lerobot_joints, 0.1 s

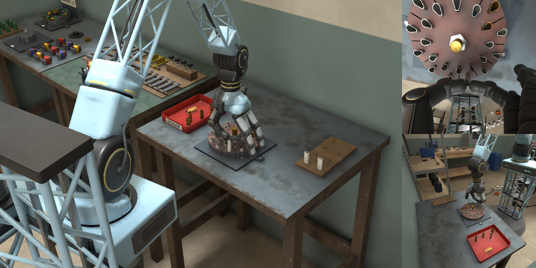R joints -8 41 -3 110 1 36 91, 649 50 897, -11 -3 -99, 5 -100 2, 4, tips 0 -17 159, 30 95 176, 0 10 161, -30 94 176. Torso joints 560. Camera -485 -715 1814, 66 52 -54, 58 -81 -7
{"j1.pos": -7.6, "j2.pos": 40.6, "j3.pos": -2.9, "j4.pos": 109.8, "j5.pos": 1.5, "j6.pos": 36.3, "j7.pos": 91.1, "grip.pos": 2, "thumb_x.pos": 0.0, "thumb_y.pos": -16.7, "thumb_z.pos": 158.5, "index_x.pos": 30.3, "index_y.pos": 94.7, "index_z.pos": 176.4, "middle_x.pos": 0.0, "middle_y.pos": 10.2, "middle_z.pos": 160.7, "ring_x.pos": -30.3, "ring_y.pos": 94.4, "ring_z.pos": 176.4, "t1.pos": 559.8}

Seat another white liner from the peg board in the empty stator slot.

{"j1.pos": -6.8, "j2.pos": 39.3, "j3.pos": -2.2, "j4.pos": 112.6, "j5.pos": 2.1, "j6.pos": 31.6, "j7.pos": 90.2, "grip.pos": 0, "thumb_x.pos": 0.0, "thumb_y.pos": -7.6, "thumb_z.pos": 153.5, "index_x.pos": 30.3, "index_y.pos": 95.1, "index_z.pos": 176.2, "middle_x.pos": 0.0, "middle_y.pos": -4.8, "middle_z.pos": 151.2, "ring_x.pos": -30.3, "ring_y.pos": 94.6, "ring_z.pos": 176.3, "t1.pos": 559.8}
